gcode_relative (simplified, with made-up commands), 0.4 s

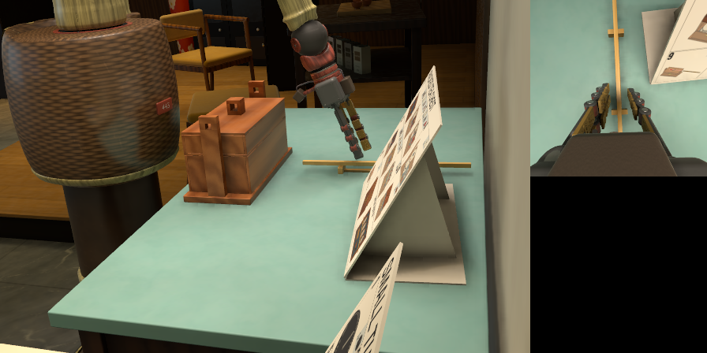R 611 174 842, 36 5 -93, 14 -99 0, 36. Base. Camera 1029 -1159 1313, -42 84 -35, 90 42 -9

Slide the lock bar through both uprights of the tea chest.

G91 G1 X1.0 Y-0.1 Z-25.0
